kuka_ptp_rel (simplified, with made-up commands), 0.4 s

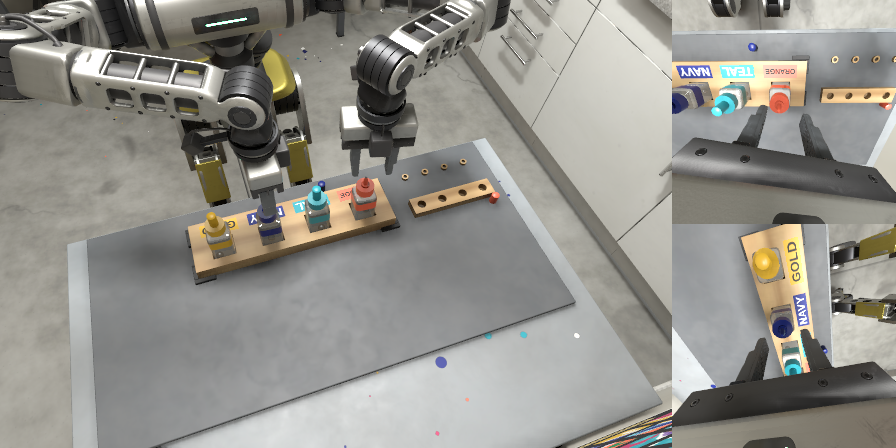R joints 117 14 -105 89 -63 83 159, 429 -16 156, 0 0 -100, -100 -1 0, 46. L joints 106 42 -90 102 -76 98 -132, 430 169 164, 0 0 -100, 23 97 0, 46. Torso joints 367. Base. Camera 869 -47 763, -50 18 -85, 31 95 2

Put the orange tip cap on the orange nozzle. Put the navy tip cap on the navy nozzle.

R: PTP_REL {A1 -0.54, A2 -8.89, A3 4.25, A4 2.56, A5 -3.29, A6 1.64, A7 -18.25}
R: GRIP(32.0)
L: PTP_REL {A1 4.76, A2 6.72, A3 -3.93, A4 -3.07, A5 1.16, A6 1.46, A7 35.28}
L: GRIP(32.2)
